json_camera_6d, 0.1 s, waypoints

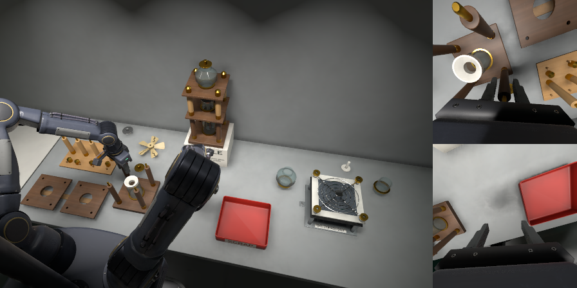R -65 178 1037, 2 64 77, 90 32 -29, 72. L -394 105 1194, 2 65 76, -80 -45 40, 34. Base. Camera 1887, -2 -64 -77
{"right": {"position": [-0.065, 0.178, 1.037], "rotation": [0.433, -0.699, 0.569, 0.901, 0.322, -0.291], "gripper": 0.072}, "left": {"position": [-0.394, 0.105, 1.194], "rotation": [-0.599, 0.619, -0.508, -0.800, -0.448, 0.399], "gripper": 0.034}, "base": [0.000, 0.000, 0.000]}

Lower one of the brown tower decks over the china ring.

{"right": {"position": [-0.065, 0.178, 1.037], "rotation": [0.420, -0.706, 0.570, 0.907, 0.315, -0.278], "gripper": 0.072}, "left": {"position": [-0.394, 0.101, 1.190], "rotation": [-0.597, 0.621, -0.508, -0.802, -0.447, 0.397], "gripper": 0.034}, "base": [0.000, 0.000, 0.000]}
